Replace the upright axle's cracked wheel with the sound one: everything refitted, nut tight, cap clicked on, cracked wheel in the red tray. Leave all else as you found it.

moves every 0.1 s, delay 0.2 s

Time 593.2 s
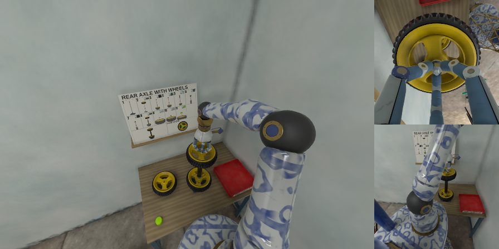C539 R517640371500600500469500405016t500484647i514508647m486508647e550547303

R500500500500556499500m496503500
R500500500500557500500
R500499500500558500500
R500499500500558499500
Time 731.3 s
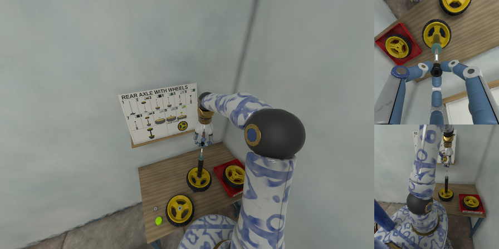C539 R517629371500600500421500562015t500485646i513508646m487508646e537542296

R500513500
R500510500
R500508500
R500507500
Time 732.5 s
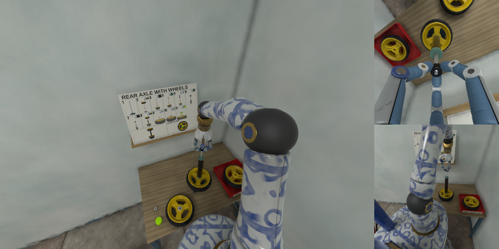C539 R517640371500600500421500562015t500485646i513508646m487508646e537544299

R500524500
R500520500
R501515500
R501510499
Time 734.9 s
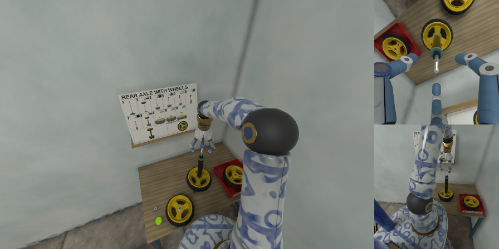C539 R517636371501600501421500562075t500454647i540523647m461522647e537543299

R489478478
R486493471
R484511468
R483527468499501500500
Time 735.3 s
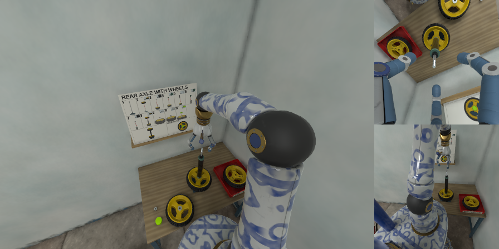C539 R514625364501600501421500562079t500452647i541524646m459524647e536540290

R483536469
R483541471
R484542472
R485543474
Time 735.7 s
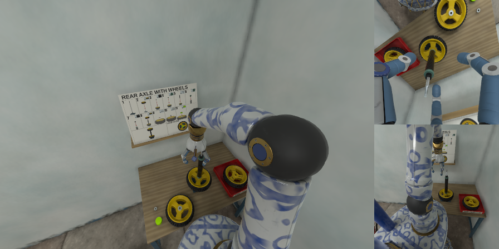C539 R506638350501600500422501563080t500452647i541524646m459524647e533537284

R485544476500501501500
R485546479
R486547481
R487549484
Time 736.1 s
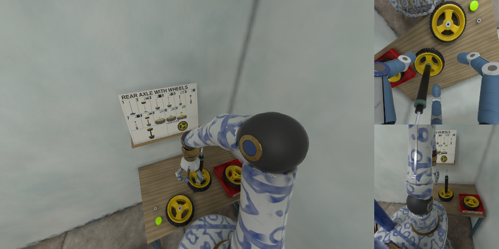C539 R500657339501600500423501563080t500452647i541524646m459524647e531539288

R487550486
R487550489501501500500
R488550490
R488550491
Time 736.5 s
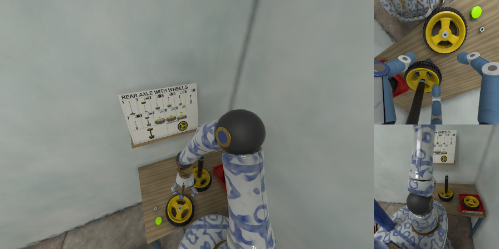C539 R494679332500600499423501563080t500452647i541524646m459524647e523545301

R488550492
R490547493
R491542493
R493531496
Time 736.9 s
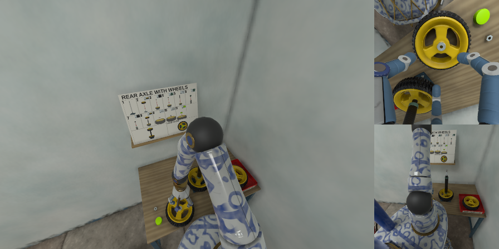C539 R489698329500600500423501564080t500452647i541524646m458524647e508559312

R495521497
R498510499
R500503499
R500500500
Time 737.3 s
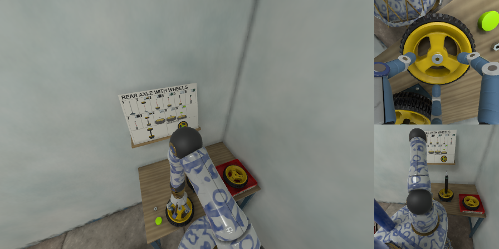C539 R486713326500600500423500564080t500452647i541524646m458524647e496570316

hold
R500501500t500503500i498499500m503499500
R500507500t500509500i493496500m507496500
R499515500500499500500t500512500i490494500m511494500
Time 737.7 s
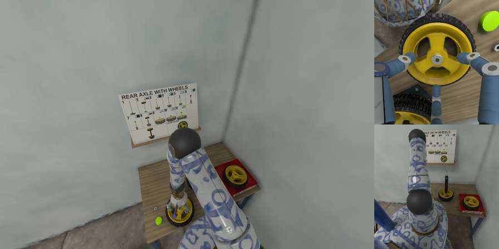C539 R486714327500600500423500564080t500452647i541524646m459524647e495571316

R499521500500498500500t500512500i490494500m510494500
R500522500500498500500t500512500i490494500m511494500
R500519499t500511500i490494500m511494500
R500515500t500506500i491495500m504498500
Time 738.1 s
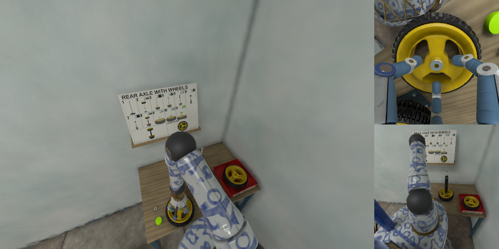C539 R485721327500600500422500563056t500465647i532518646m469518647e492577318

R500508500t500504500i496498500m505497500
Rt500504499i497499499m504498499
Rt500509497i491495496m511494496
Rt500513495i485492494m516491493
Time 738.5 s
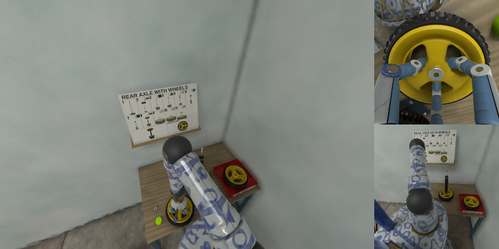C539 R485726326500600500422500562041t500472647i525514647m475514647e489583320

Rt500514494i484491493m517490492
R500500500
Ri484491493m517489492
hold
Ri483491493
Rt500514494i483490492m518488491
R500499500i482490492
R500495500t500515494m519488491
R500490500
R500487500i481490491m520487490
R501484500i481489491
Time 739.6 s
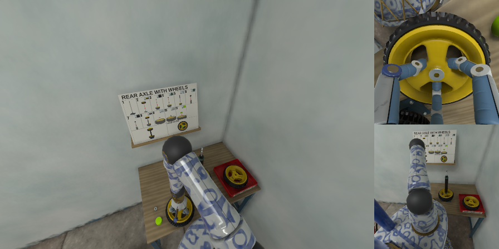C539 R485726326500600500422500562038t500474646i524514646m476514646e489582319

R501478501
R501474502
R502473502
R503472503
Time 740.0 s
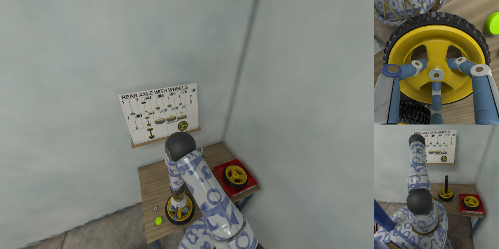C539 R486718327500600500422500562038t500474646i524514646m476514646e492575318

R503472504
R504472505
R505472505
R505472506
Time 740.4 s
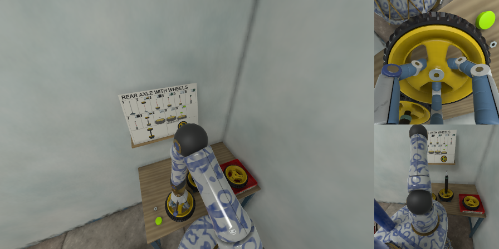C539 R487706328500600500422500562038t500474646i524514646m476514646e500565314

R504473506
R504473506
R504472506
R504472505
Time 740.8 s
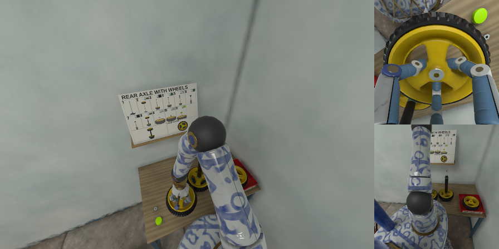C539 R489694330500600500422500562038t500474646i524514646m476514646e510556310

R505472505
R505472505
R504472506
R504473506
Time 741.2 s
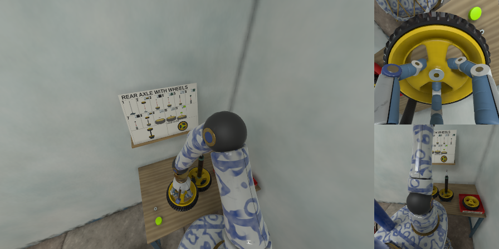C539 R490684332500600500422500562038t500474646i524514646m476514646e519549304

R504472506
R504472506
R504472505
R505472505
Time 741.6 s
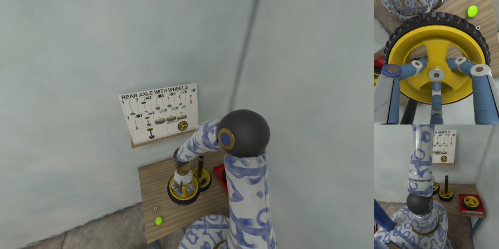C539 R492672335500600500422500562038t500474646i524514646m476514646e525543297

R505472506
R505473506
R504473505
R504472505
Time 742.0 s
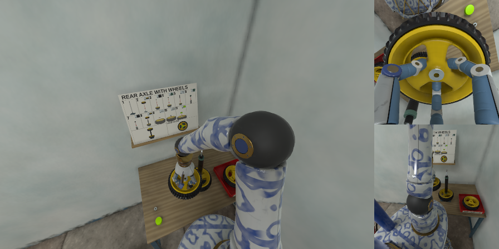C539 R494658337500600500422500562038t500474646i524514646m476514646e528539289

R504472506
R505472506
R505472506
R506473507
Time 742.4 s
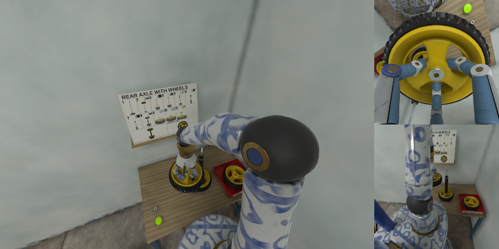C539 R496646340500600500422500562038t500474646i524514646m476514646e530537282

R507473510
R508472512
R509473514t500516494i480490491m521487489
R511473517
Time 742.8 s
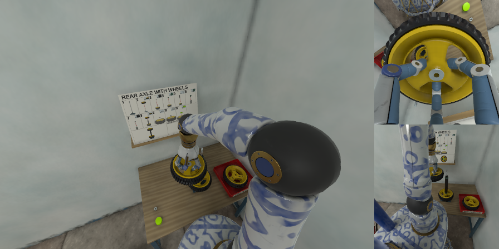C539 R499634343500600500422500562038t500474646i524514646m476514646e531535278

R513473522
R515473526
R517475528
R518478530500500500500
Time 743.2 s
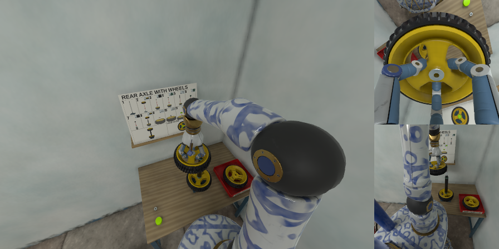C539 R503624349500600500422500562038t500474646i523514646m476514646e532536278

R517487528
R516498525e508507520
R515509520
R514516517
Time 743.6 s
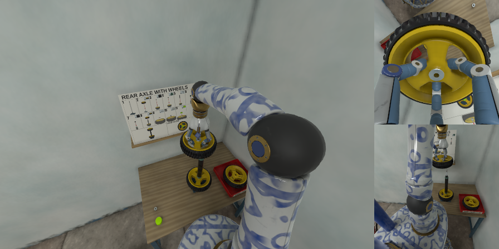C539 R511613363500600500422500562038t500474646i523514646m476514646e534538286

R509518511
R505517507
R503515502
R501513500
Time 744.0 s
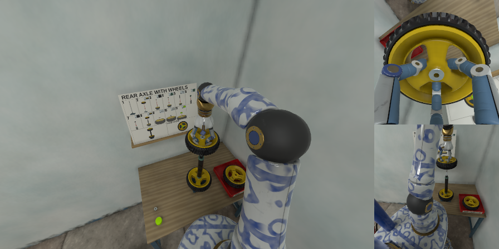C539 R516619370500600500422500562038t500474646i523514646m476514646e536541293

R500507500
hold
hold
R500503499
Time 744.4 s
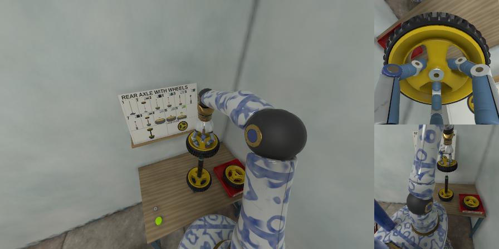C539 R517625371500600500422500562038t500474646i523514646m476514646e537542295

R500508499
R500509500
R500509499500500499500
R500508499
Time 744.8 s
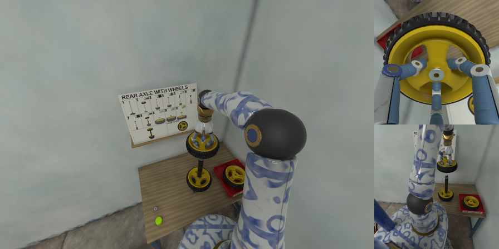C539 R517627371500600500422500562038t500474646i523514646m476514646e537542295

R500506500
R501506500i481489491
R501505500
R500503500
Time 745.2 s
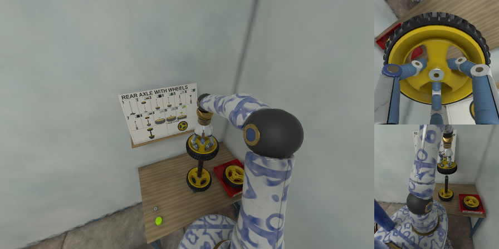C539 R517630371501600500422501562038t500474646i523514646m476514646e537542296

hold
hold
hold
R500504500
